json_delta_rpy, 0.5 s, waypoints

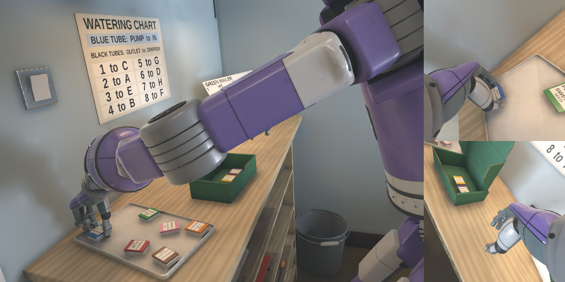R 390 -377 905, -8 -4 -100, 86 50 -9, 46, tips 15 16 125, 24 77 125, 6 77 125, -10 41 66. L 650 215 839, -1 0 -100, -99 16 1, 33, tips 15 -21 125, 24 -69 125, 6 -69 125, -10 -41 66. Base. Camera 100 700 1241, 39 -87 -30, -92 -38 -11

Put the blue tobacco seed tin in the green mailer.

{"right": {"position": {"x": 0.3, "y": 0.3, "z": 0.1}, "thumb": {"thumb_x": -0.1, "thumb_y": 0.3, "thumb_z": 0.0}, "index": {"index_x": -0.8, "index_y": 0.1, "index_z": 0.0}, "middle": {"middle_x": 0.3, "middle_y": 0.7, "middle_z": 0.5}, "ring": {"ring_x": 0.0, "ring_y": 0.0, "ring_z": 0.1}}, "left": {"position": {"x": 0.1, "y": -0.2, "z": 40.8}, "grip": 0.16, "thumb": {"thumb_x": 1.0, "thumb_y": -15.0, "thumb_z": -3.0}, "index": {"index_x": -1.3, "index_y": 8.4, "index_z": -1.9}, "middle": {"middle_x": 0.2, "middle_y": 6.2, "middle_z": -1.9}, "ring": {"ring_x": 0.0, "ring_y": 0.0, "ring_z": -5.6}}, "base": {"forward": -0.1, "left": -0.2, "turn_left": 0.0}}
